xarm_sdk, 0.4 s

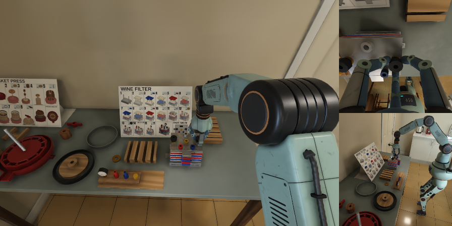R 559 85 992, 0 -1 -100, -52 -85 1, 25, tips 0 -20 146, 18 12 147, -18 10 146. Base. Head 1 40. Camera 55 212 1567, 77 2 -64, 3 -100 0
arm.set_servo_cartesian([558.9, 84.8, 991.9, 179.6, -0.2, -31.3])
arm.set_gripper_position(152)
arm.move_thumb(0.0, -20.4, 146.0)
arm.move_index(17.7, 11.6, 146.5)
arm.move_middle(-17.8, 10.3, 146.4)
base.move(0.0, 0.0, 0.0)
head.move(1.4, 39.6)

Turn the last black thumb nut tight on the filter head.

arm.set_servo_cartesian([560.4, 85.6, 992.1, 180.0, -0.3, -66.9])
arm.set_gripper_position(196)
arm.move_thumb(0.0, -24.7, 146.2)
arm.move_index(21.7, 14.0, 146.8)
arm.move_middle(-22.1, 12.9, 146.5)
base.move(0.1, 0.0, 0.0)
